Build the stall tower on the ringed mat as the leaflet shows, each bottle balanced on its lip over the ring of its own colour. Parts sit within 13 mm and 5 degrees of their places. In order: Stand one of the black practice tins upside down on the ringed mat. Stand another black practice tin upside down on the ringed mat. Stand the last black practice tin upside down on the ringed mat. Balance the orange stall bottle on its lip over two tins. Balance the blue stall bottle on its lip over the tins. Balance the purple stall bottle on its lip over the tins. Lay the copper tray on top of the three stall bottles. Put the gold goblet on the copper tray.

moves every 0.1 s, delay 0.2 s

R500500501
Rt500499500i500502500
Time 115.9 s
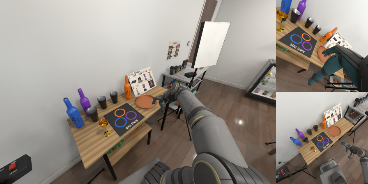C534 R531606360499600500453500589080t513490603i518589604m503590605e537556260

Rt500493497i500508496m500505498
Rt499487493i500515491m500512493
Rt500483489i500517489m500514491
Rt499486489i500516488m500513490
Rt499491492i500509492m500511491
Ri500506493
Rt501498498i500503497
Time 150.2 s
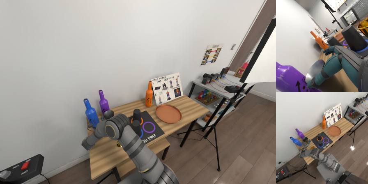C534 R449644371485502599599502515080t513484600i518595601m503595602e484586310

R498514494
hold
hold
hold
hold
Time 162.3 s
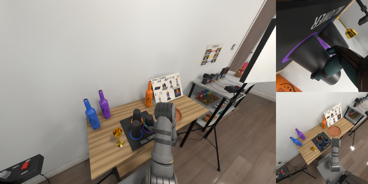C534 R529657373482503598402501482061t513502604i518576605m503575605e537579324

hold
R500501500
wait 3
Rt502533496i499477498m501488498
Rt501511501i500492501m500496500
Rt500499500i500501500m500501500
Rt500499500m500501500
Rt500499500i500502500m500502500
Rt500499500i500502500m500502500
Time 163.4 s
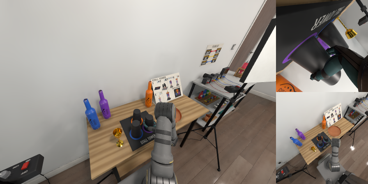C534 R529657372482503598402500482065t512499604i517578605m503576605e537579324

Rt500496500i500505500m500506500
Rt501491499i500510499m500511500
Rt501487497i500514496m500515498
Rt500489496i500511496m501513497
hold
Rt500498498
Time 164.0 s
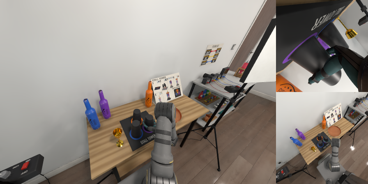C534 R529657372482503598402501482080t513489603i517590604m503588605e537579324

hold
hold
hold
hold
hold
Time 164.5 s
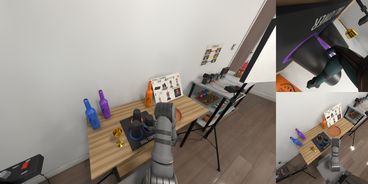C534 R529657372482503598402501482080t513484600i517592603m504596602e537579324

hold
R502493493
R504484486
R508472482500501500500
R510462485501501501500
R514457504502502501500
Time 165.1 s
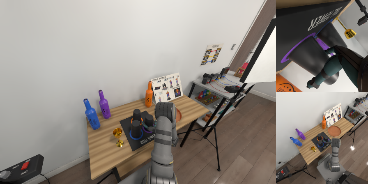C534 R529656370482503598402501482080t513484600i517592603m504596602e537578323

R515455525502503501500
R515459546502504500500
R513465558501505500500
R508475565499506500500i501503498
R503485569498507500500
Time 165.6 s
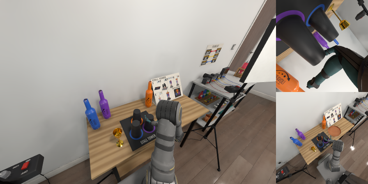C534 R535639374485501599401500485080t513484600i517593603m504596602e536567312

R499498570499508500500i500503498
R497509568500508500500i500503498
R496517562501507500500i500503498
R495520554501505500500
R496520544502504500500
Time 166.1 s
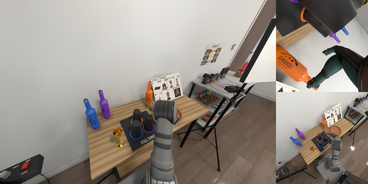C534 R537633402494502600400500494080t513484600i518592603m504596602e534570317

R496518536
R497516528501502500500
R497513521
R498509512
hold
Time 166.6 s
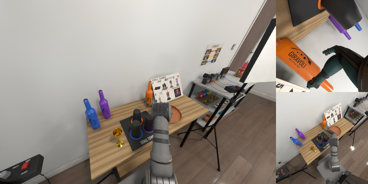C534 R536641420498500600400500498080t513484600i518592603m504596602e534582327

R499502501i500503498
Ri500503498
Ri500503498
hold
R500500506
R500499517
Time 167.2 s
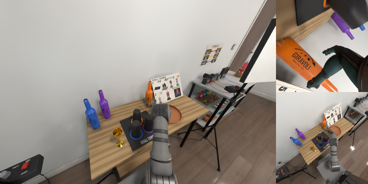C534 R535643423499500600400500499080t513484600i517592603m504596602e534585328

R500499527
R500499533
R500500532500501501500
R499500529
R499500524
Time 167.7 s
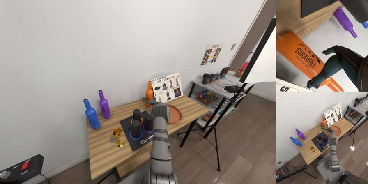C534 R535643432499500600400500499080t513484600i517592603m504596602e535590331

R500499520
R500499514
hold
R500500503
hold
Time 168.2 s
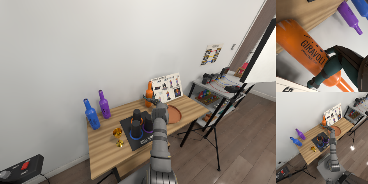C534 R535643441499500600400499499080t513484600i517592603m504596602e536598333

hold
hold
Rt500502502i500496502m500497502
Rt500504503i500492503m500494503
Rt500505503
Rt500507503m500494501
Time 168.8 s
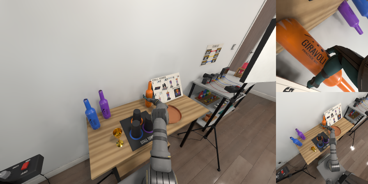C534 R535643442500500600400499500080t513484601i517590604m504594603e536599334

Rt500507502i501500500m500495500
Ri500501499m500495500
Rt500504501m500494501
Rt500506500m500494500
Rm500495500
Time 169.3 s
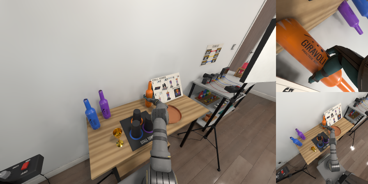C534 R535643441500500600400499500079t513493604i518586605m504586605e536598334

Rt500505500m500495500
Rt499499500m500495500
Rm500495500
Rt500502500m499500500
Rt501519501i500492502m500496500
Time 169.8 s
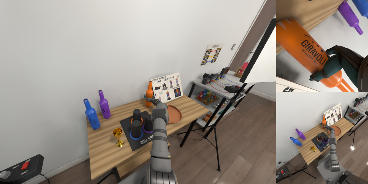C534 R535643442500500600400499500072t513497604i517585606m504578605e536598334

Rt502535497i500481503m500490499
Rt503545492i500472502m500484498
R500498500m500483498
R500492500i499473501m500482498
R500484500m500482497
R500475500t502543491i499475501
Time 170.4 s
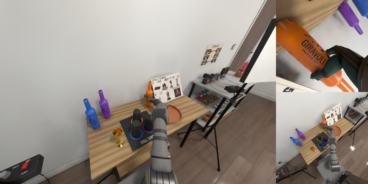C534 R535643442500500600400499500065t513502605i518581607m504578605e536598334

R500471500
R500470500500500499500
R499473500
R499482499t499544491i499476501
hold
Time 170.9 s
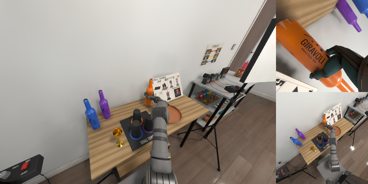C534 R535635442500500600400500500064t515501605i517580607m503577605e535593332

R500496500
hold
R500498500
Rt498544491
hold
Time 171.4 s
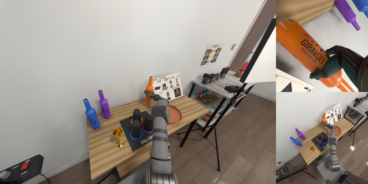C534 R535630442500500600400500500064t515501605i517580607m503577605e534591331

hold
R500498499
hold
hold
hold
R497488495497500505500
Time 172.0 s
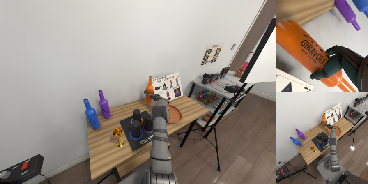C534 R535630441500500600400500500064t513501605i517580607m503577605e534591331

R494479491493500511500
R491472486488501518500
R489471483484502523500
R488472481482502527500
R486472479480501529500
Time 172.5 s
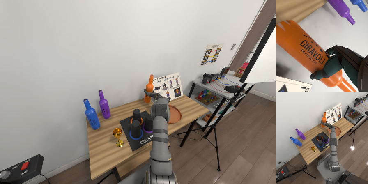C534 R533625438500509600401487501064t512501605i517580607m503577605e534586328

R486473478480501530500
R486474478479501531500
R487476478479501531500
R487477478479501531500
R487479477480501531500
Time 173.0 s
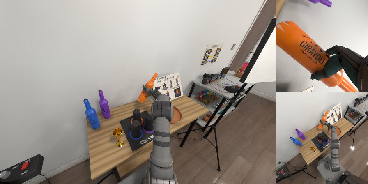C534 R528615430493536593415449513064t512501605i518580607m503577605e532573320

R486480477480502531500
R487482477480502531500
R486483477479501532500t504544491i499478501m501483498
R487485476479501532500
R486485476479501532500
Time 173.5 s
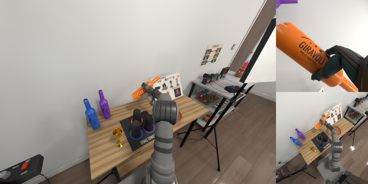C534 R522607420474554580445423534064t510501605i518579607m503577605e531564310

R486487476480501531500
R486488477480501531500
R487489478480501531500t506544491
R489490479480501532500
R489491479481501532500
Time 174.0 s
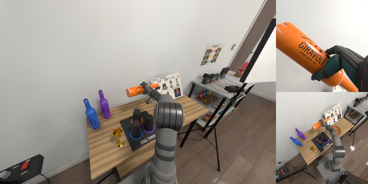C534 R515602410449557564483420558064t510501604i518579607m504577605e531559301

R490493480481501533500
R491494481481500533500t507544491i498478501
R492495482481500533500
R493495483482499532500
R493497484482499532500
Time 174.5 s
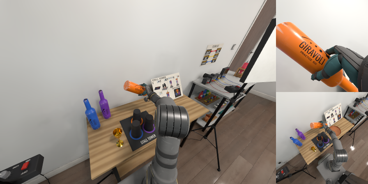C534 R510599401425543551518439578064t511501605i517579607m504577605e530555293

R493497484483499532500
R493498485483499531500
R493497485485499528500
R494498486487499525500
R494497487489499521500
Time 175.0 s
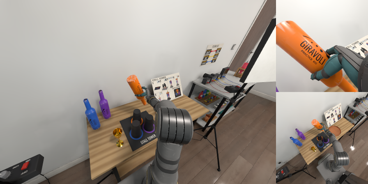C534 R506597394411517542537474589064t512501605i517580607m504577605e529554288

R495498488491499517500
R495497489493500512500
R496497491495500508500
R497498494
R499498497
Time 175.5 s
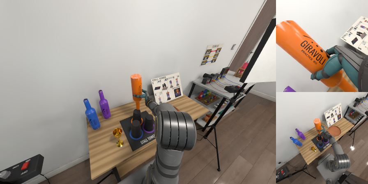C534 R504596388409498541541497591064t512501605i516580607m504577605e528553285

hold
hold
Rt507544491m500483498
hold
hold
hold
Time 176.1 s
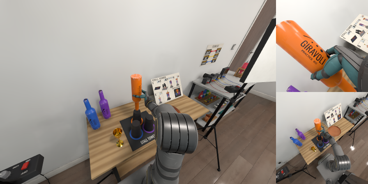C534 R504596387409496540540500591064t512501605i516580607m503577605e528553283

R501499501
Rt503544491i500478501
hold
hold
hold
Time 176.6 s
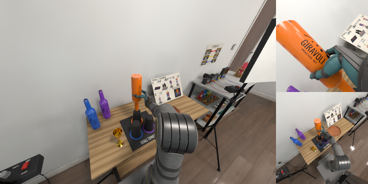C534 R504596387409496540540500591064t514501605i516580607m503576605e528553283

R500504502
R500509503t503544491
R501513504
R501513503
R501511502
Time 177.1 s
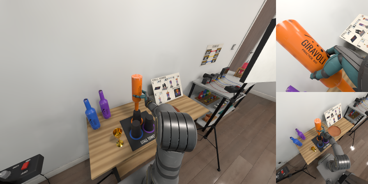C534 R504597388409496540540500591064t513501605i516580607m503577605e528553284

R500508501
R500505499501500500500
R499502498
R499502497501500500500t502544491m501483498
R499501497502500499500
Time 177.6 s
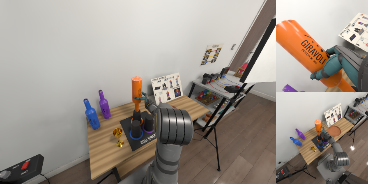C534 R504601388409496540540499591064t513501605i516580607m503577605e529554288

hold
hold
hold
hold
R500502501t500523499i500489502m500491500
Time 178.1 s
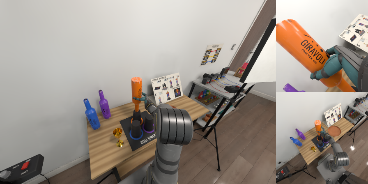C534 R504601387409496540541496591064t513501605i517580607m503577606e529554288

Rt501500500i500499500m500499500
Rt500499500i500499500m500501500
Rt500499500i499499500m500502500
Rt499501501i499501500m500503500
Rt500501501i499503499m500504500
Rt499494499i500512495m500510500
Rt499486495i501519490m500515497
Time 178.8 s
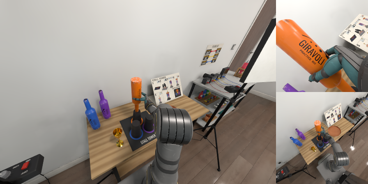C534 R504602387409496540541496591072t514496604i517582607m503579606e529554288

R500500500t499486494i501521487m500513496
Rt499492496i501511493
Rt500498499i500502499
Ri500496503
Rt500501500i500494504
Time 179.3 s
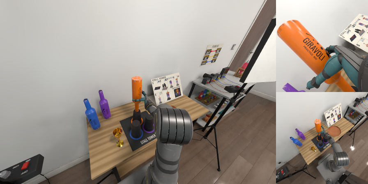C534 R504602387409496540541497591080t513482600i518602596m503595602e529554288

Ri500495503
hold
hold
hold
hold
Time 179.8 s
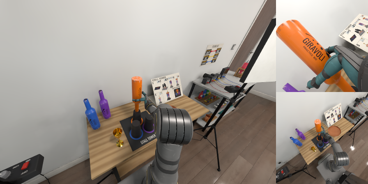C534 R504602387409496540541497591080t513484600i517595601m503596602e529554288

hold
hold
R506491498
R512481495
R517467492501502500500
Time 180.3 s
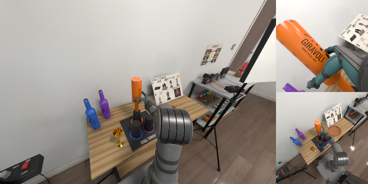C534 R504601387409496540540497591080t513484600i517595601m503596602e529554288

R517457491503503499500
R512445493506506498500
R505436495508508498500
R493431498511510497500
R482431500512512496500
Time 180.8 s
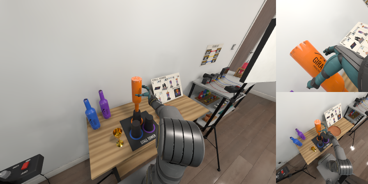C534 R510586384410495544544492589080t513484600i517595601m503596602e528552277

R469435501512511497500
R458442500511509498500
R446455496508503501500
R438468492505498504500
R432484488501491507500
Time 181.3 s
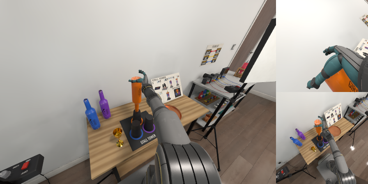C534 R500558384417491555556477580080t513484600i517595601m503596602e526552263

R430498486499488509500
R432513484497487508500
R436526483495488507500
R442538482494492505500
R447546482494495503500
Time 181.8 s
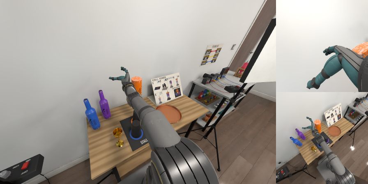C534 R471555379412482545548481586080t513484600i517595601m503596602e525552264

R453554483494499501500
R459559483494502500500
R465563484494504499500
R469564484494506498500
R472566485494507497500e486510550
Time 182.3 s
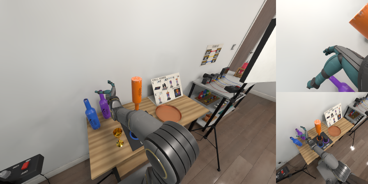C534 R449578370412483544545491589080t513484600i517595601m503596602e522552276

R474567486493508496500
R476568488493509496500
R476568488494508497500
R477569490494508497500
R478568491495507497500
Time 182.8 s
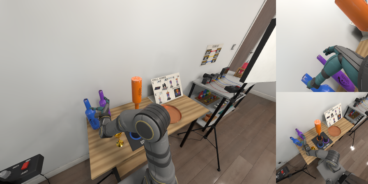C534 R439604365416491554554496584080t513484600i517595601m503596602e516556293

R481563494495506497500
R483557496496505498500
R487549499497504499500
R489542501498503499500
R493532503
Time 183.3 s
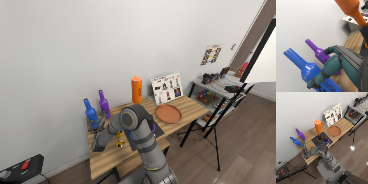C534 R431630362421498562562499579080t513484600i517595601m503596602e502572312

R495524504
R498514503499500500500
hold
hold
hold
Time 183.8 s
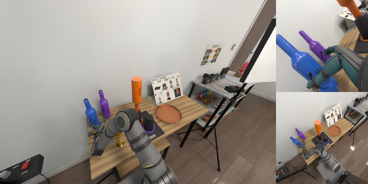C534 R428642363423500563563500577080t513484600i517595601m503596602e494583317

R493499507
R484499514
R477500520
R475500522
R477500521
R480499518
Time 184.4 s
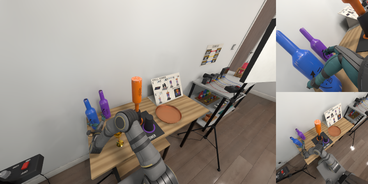C534 R424642367423500563563500577080t513484600i517595601m503596602e493585317

R484500514
R488499511
R493500507
hold
hold
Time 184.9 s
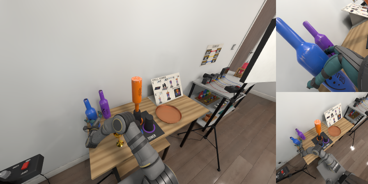C534 R415643374423500563563500577080t513484600i517595601m503596602e490590318

hold
Rt500502501i500498501m500497501
Rt500504503i500496503m500495503
hold
Rt500505503i500495503m500496502
Rt500507503i500493503m500495501
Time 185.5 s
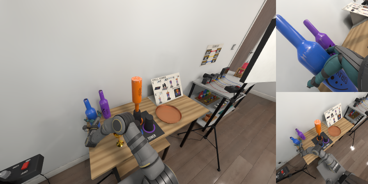C534 R414643375423500563563500577080t512485601i517593602m503592604e489591318

Rm500495500
Ri500496501m500495500
Rt500505500i500496500m500495500
R500499500t500506500i500502499m500494500
Rt500501500m500494500
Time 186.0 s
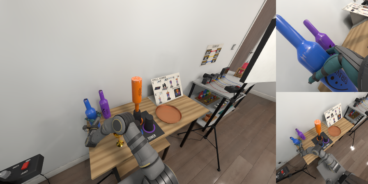C534 R414643375423500563563500577079t513493604i517585606m503585605e489591318

Rt500498500m500494500
Rm500494500
Rm500495500
Rm500495500
Rt500517502i500493502
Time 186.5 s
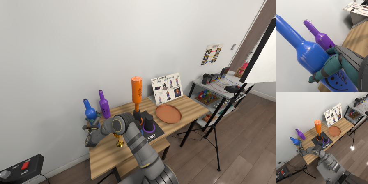C534 R414643375423500563563500577074t513493604i517584606m503576605e489591318

Rt501534501i500482503m500490499
R501498500t502546496i500473502m500485498
R501492500m500483497
R501484500t502542494i500475501m500482497
R501475500
R501471500t505542494m501482497
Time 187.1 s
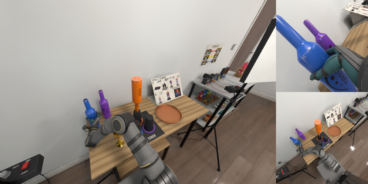C534 R414642375423500563563500577066t512500605i517580607m503576605e489590318

R501470500
R501474501
R501482500
Rt507542494i499478500
hold
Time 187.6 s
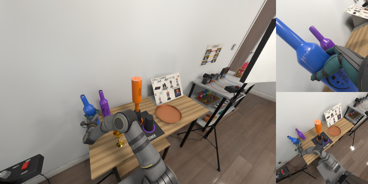C534 R414632375423500563563500577065t510500605i518578607m503576605e493584316

hold
hold
hold
hold
hold
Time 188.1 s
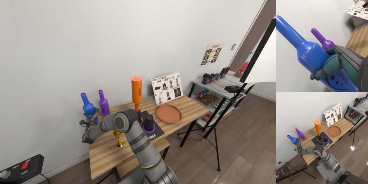C534 R414630375423500563563500577064t513501605i517578607m503576605e493582315

R502498500
hold
hold
hold
R505491499501501493500
R510484498503503486500
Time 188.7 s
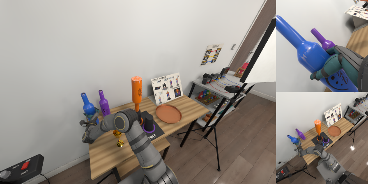C534 R415630374423500563563500577064t513501605i517578607m503576605e493582315

R516479497505504478500
R520479496505506473500
R522480496505506469500
R524480495505507466500t503541494e513477484
R525481495505507464500
